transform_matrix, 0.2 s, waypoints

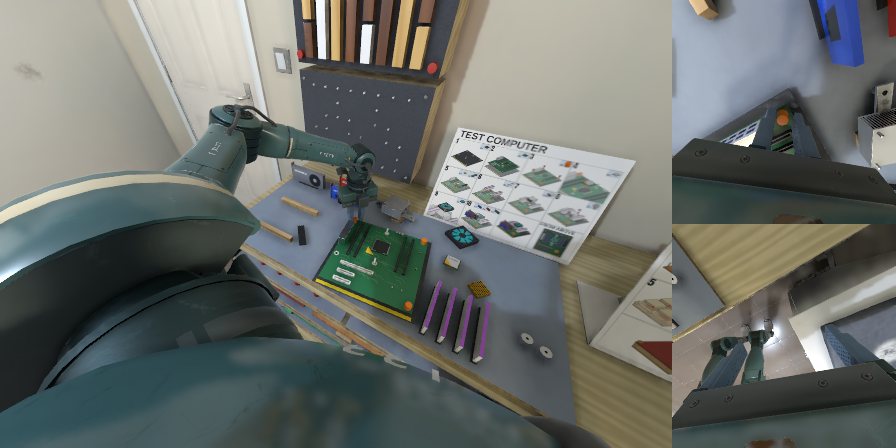R 362 -381 217, 0 0 -100, 0 -100 0, 110. L 501 399 51, 0 0 -100, 92 -39 0, 24. Base. Head 46 44. Camera 86 59 544, 50 51 -70, 72 -69 0
right matrix: 1.000 0.000 0.000 0.362 0.000 -1.000 0.001 -0.381 0.000 -0.001 -1.000 0.217; gripper: 0.110
left matrix: 0.394 0.919 -0.003 0.501 0.919 -0.394 -0.002 0.399 -0.003 -0.001 -1.000 0.051; gripper: 0.024
base: 0.000 0.000 0.000
head: 0.805 0.775

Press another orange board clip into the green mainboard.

right matrix: 1.000 0.000 0.000 0.362 0.000 -1.000 0.001 -0.381 0.000 -0.001 -1.000 0.216
left matrix: 0.394 0.919 -0.004 0.500 0.919 -0.394 -0.003 0.399 -0.004 -0.002 -1.000 0.050; gripper: 0.029
head: 0.802 0.775
